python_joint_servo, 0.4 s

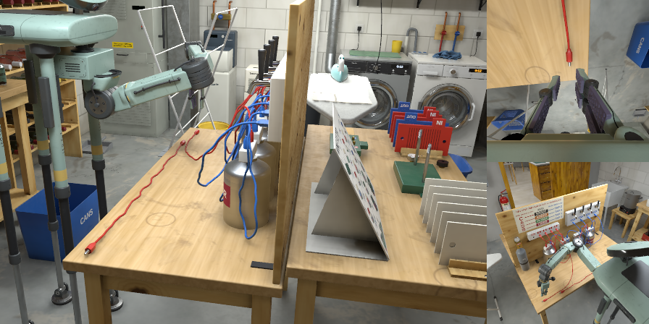R joints 1 108 -79 113 106 -84 30, 456 412 940, 1 18 -98, -99 11 0, 27. Torso joints 614. Base. Camera 1012 -1553 1458, -16 92 -36, 98 18 3
arm.servo_j([0.024, 1.886, -1.373, 1.969, 1.852, -1.465, 0.526])
arm.gripper.move(0.027)
torso.move(0.614)
base.move(0.000, 0.000, 0.000)

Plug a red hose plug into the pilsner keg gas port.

arm.servo_j([-0.020, 1.864, -1.420, 1.958, 1.824, -1.460, 0.496])
